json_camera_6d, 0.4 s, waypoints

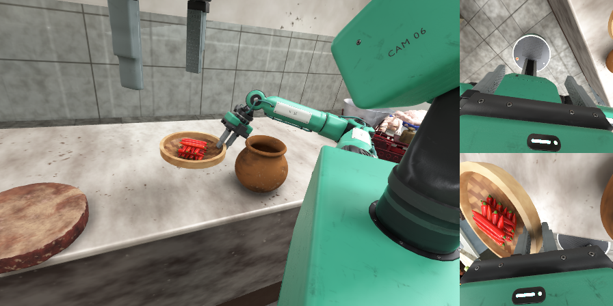R -28 -26 899, -58 79 21, 72 37 59, 20. L -72 -99 277, -12 87 48, 36 -41 83, 110. Camera 629, 12 -87 -48
{"right": {"position": [-0.028, -0.026, 0.899], "rotation": [-0.388, -0.491, 0.780, 0.716, 0.372, 0.591], "gripper": 0.020}, "left": {"position": [-0.072, -0.099, 0.277], "rotation": [-0.924, -0.272, 0.269, 0.364, -0.413, 0.834], "gripper": 0.110}}

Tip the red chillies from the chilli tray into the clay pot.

{"right": {"position": [0.062, -0.034, 0.885], "rotation": [-0.319, -0.488, 0.812, 0.737, 0.411, 0.536], "gripper": 0.000}, "left": {"position": [-0.071, -0.099, 0.277], "rotation": [-0.924, -0.274, 0.268, 0.365, -0.414, 0.834], "gripper": 0.110}}
